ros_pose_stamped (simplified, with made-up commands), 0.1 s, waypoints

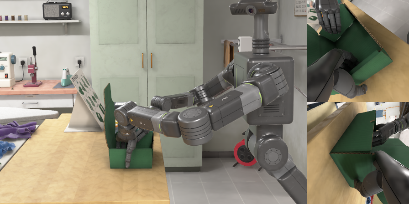R 493 -144 35, 69 4 -72, 4 99 9, 12, tips 10 37 121, 20 65 124, 4 64 124, -13 63 122, -27 65 109. L 499 80 21, 11 9 -99, 5 99 10, 47, tips 15 -16 125, 21 -79 125, 4 -77 125, -12 -77 122, -27 -79 110. Base. Camera 435 1831 581, -2 -98 -19, -100 2 -1
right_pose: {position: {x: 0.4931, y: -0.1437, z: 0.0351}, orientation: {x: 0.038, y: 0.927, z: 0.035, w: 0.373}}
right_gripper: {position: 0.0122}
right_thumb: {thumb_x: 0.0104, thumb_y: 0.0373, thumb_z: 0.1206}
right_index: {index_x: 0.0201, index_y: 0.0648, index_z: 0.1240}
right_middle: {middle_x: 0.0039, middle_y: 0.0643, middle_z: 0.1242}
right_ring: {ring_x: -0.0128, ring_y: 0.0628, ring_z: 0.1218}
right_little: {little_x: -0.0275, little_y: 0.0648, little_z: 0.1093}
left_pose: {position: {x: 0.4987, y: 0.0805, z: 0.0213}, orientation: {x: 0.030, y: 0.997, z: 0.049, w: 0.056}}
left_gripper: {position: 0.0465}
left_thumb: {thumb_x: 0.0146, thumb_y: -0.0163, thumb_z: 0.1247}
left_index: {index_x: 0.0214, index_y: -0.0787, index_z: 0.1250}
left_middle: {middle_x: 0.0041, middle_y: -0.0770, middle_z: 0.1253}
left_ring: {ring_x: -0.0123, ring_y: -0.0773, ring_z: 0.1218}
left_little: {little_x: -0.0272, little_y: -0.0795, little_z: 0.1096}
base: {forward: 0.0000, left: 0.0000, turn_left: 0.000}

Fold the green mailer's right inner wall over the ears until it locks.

right_pose: {position: {x: 0.4964, y: -0.1410, z: 0.0197}, orientation: {x: 0.032, y: 0.930, z: 0.015, w: 0.367}}
right_gripper: {position: 0.0009}
right_thumb: {thumb_x: 0.0169, thumb_y: 0.0535, thumb_z: 0.1148}
right_index: {index_x: 0.0201, index_y: 0.0539, index_z: 0.1210}
right_middle: {middle_x: 0.0039, middle_y: 0.0598, middle_z: 0.1226}
right_ring: {ring_x: -0.0127, ring_y: 0.0600, ring_z: 0.1208}
right_little: {little_x: -0.0274, little_y: 0.0647, little_z: 0.1093}
left_pose: {position: {x: 0.4993, y: 0.0855, z: 0.0131}, orientation: {x: 0.029, y: 0.996, z: 0.060, w: 0.059}}
left_gripper: {position: 0.0439}
left_thumb: {thumb_x: 0.0147, thumb_y: -0.0170, thumb_z: 0.1247}
left_index: {index_x: 0.0216, index_y: -0.0715, index_z: 0.1246}
left_middle: {middle_x: 0.0041, middle_y: -0.0773, middle_z: 0.1252}
left_ring: {ring_x: -0.0123, ring_y: -0.0775, ring_z: 0.1218}
left_little: {little_x: -0.0272, little_y: -0.0796, little_z: 0.1096}
base: {forward: -0.0001, left: -0.0001, turn_left: 0.000}
